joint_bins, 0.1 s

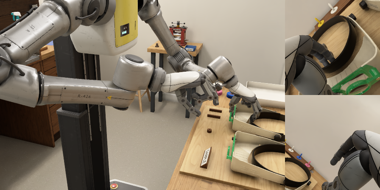R joints -10 79 -29 137 -28 -30 90, 482 -290 1122, 53 19 -82, 77 28 57, 24, tips 14 23 134, 16 79 136, 6 47 79, -11 44 71. L joints 23 23 -50 105 -3 -84 57, 588 117 907, 2 12 -99, -100 -1 -2, 66, tips 12 -8 134, 26 -89 135, 7 -92 135, -11 -47 60. Torso joints 880. Base. Camera 571 -1009 1466, -33 85 -40, 93 36 0

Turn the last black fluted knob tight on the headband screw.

128 128 128 128 128 128 128 59 128 128 128 128 128 128 128 128 128 128 128 128 128 128 128 128 128 128 128 127 128 130 129 128 127 128 128 126 129 128 128 128 128 128 128 128
